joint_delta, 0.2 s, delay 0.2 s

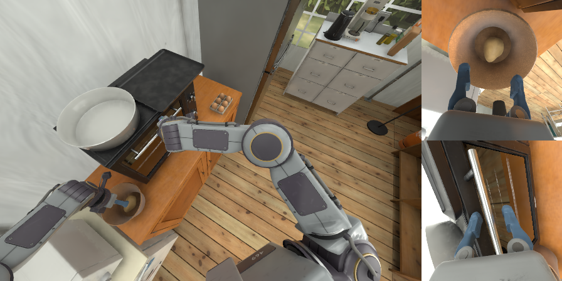R joints 116 -4 54 69 47 8 54, 582 -11 1287, 74 6 -67, -60 -38 -71, 36. L joints 117 26 22 86 40 -29 -69, 426 309 1128, -6 4 -100, -58 -81 0, 72. Torso joints 743. Base. Camera 216 -28 1766, 40 -20 -89, -45 -89 0

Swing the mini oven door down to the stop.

R500500500499500499500479 B500500500
